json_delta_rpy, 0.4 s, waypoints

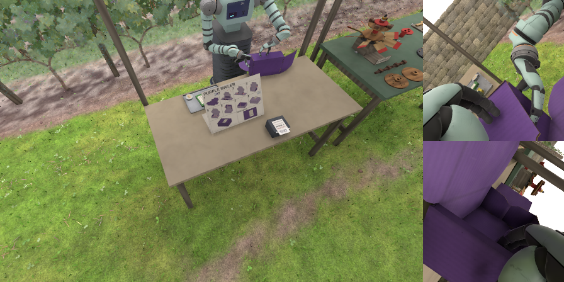R 482 -3 872, 97 6 -25, -5 100 4, 51, tips 13 17 105, 18 79 105, 4 82 105. L 492 82 960, 0 -13 -99, 4 99 -13, 39, tips 14 -16 104, 18 -67 106, 3 -67 105. Base. Camera 1732 -686 1964, -51 13 -85, 29 96 -3

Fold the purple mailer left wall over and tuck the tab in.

{"right": {"position": {"x": 2.7, "y": -5.8, "z": -1.5}, "rotation": {"roll": -0.2, "pitch": 0.2, "yaw": -0.1}, "grip": 0.58, "thumb": {"thumb_x": -0.5, "thumb_y": 2.5, "thumb_z": 0.0}, "index": {"index_x": -0.2, "index_y": -2.0, "index_z": 0.3}, "middle": {"middle_x": -0.5, "middle_y": -0.7, "middle_z": 0.2}}, "left": {"position": {"x": 0.0, "y": 0.8, "z": -7.5}, "rotation": {"roll": -0.5, "pitch": 0.2, "yaw": 0.1}, "grip": 0.66, "thumb": {"thumb_x": 1.5, "thumb_y": 15.0, "thumb_z": 0.1}, "index": {"index_x": 0.0, "index_y": -0.2, "index_z": 0.0}, "middle": {"middle_x": 0.0, "middle_y": -0.2, "middle_z": 0.7}}}
